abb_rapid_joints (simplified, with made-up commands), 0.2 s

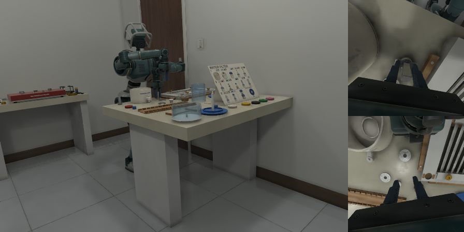R joints 103 34 -93 95 -79 93 53, 472 -131 911, 0 0 -100, -15 99 0, 36. L joints 82 -1 -94 96 82 -88 94, 337 -96 767, 0 0 -100, 5 100 0, 32. Torso joints 261. Base. Camera 1787 -1557 1055, -64 73 -22, 76 65 -6
T_ROB_R: MoveAbsJ [103.3,33.8,-92.8,95.1,-78.5,93.5,52.8], v10, fine, tool0;
T_ROB_R: g_MoveTo 36.2;
T_ROB_L: MoveAbsJ [82.0,-1.2,-93.6,95.8,81.7,-87.7,94.3], v10, fine, tool0;
T_ROB_L: g_MoveTo 32.2;
Set_torso [261.1];
Set_base [0.0,0.0,0.0];

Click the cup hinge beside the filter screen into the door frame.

T_ROB_L: g_MoveTo 0.2;
